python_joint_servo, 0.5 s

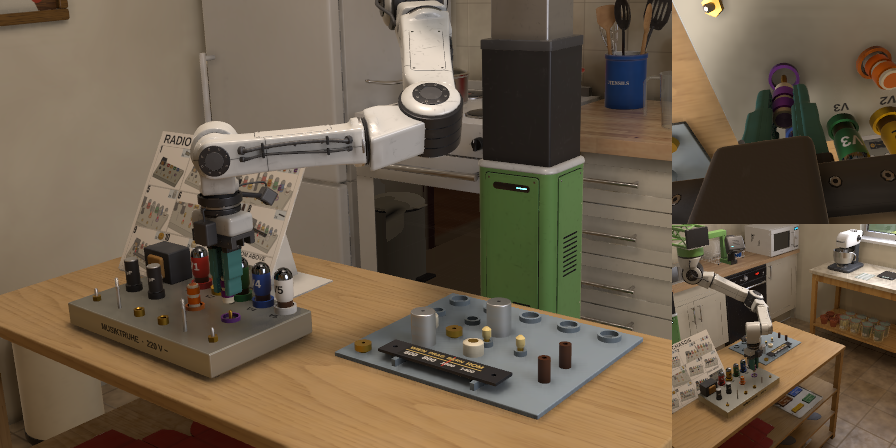R joints -47 63 92 89 -63 -88 -42, 803 -28 104, 0 0 -100, -2 -100 0, 17. Torso joints 519. Base. Camera 1753 1078 608, -71 -65 -27, -66 75 -5
arm.servo_j([-0.823, 1.105, 1.599, 1.554, -1.104, -1.538, -0.730])
arm.gripper.move(0.017)
torso.move(0.519)
base.move(0.000, 0.000, 0.000)

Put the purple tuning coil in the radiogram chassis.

arm.servo_j([-0.824, 1.081, 1.612, 1.529, -1.080, -1.514, -0.713])
arm.gripper.move(0.014)
